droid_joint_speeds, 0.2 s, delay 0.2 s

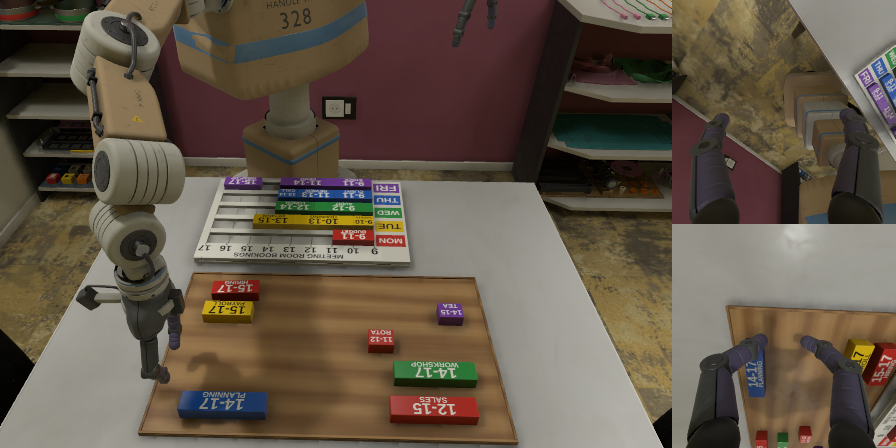R joints 92 54 -122 39 -70 24 -51, 384 -619 60, -1 0 -100, -65 76 1, 38, tips 0 -27 146, 0 27 147. L joints 139 33 -115 117 -75 36 -99, 338 240 292, 0 0 -100, 0 -100 0, 126, tips 0 75 146, 0 -74 147. Torso joints 465. Base. Camera 852 -799 661, -51 59 -63, 75 66 0

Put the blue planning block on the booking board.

[0.02, 0.03, 0.03, 0.06, -0.01, -0.04, 0.02, 0.70, 0.000, 0.000, 0.000, 0.000, 0.000, 0.000, 0.00, 0.00, 0.00, 0.00, 0.00, 0.00, 0.00, 0.00, 0.000, 0.000, 0.000, 0.000, 0.000, 0.000, 0.000, 0.134, 0.027, 0.00]
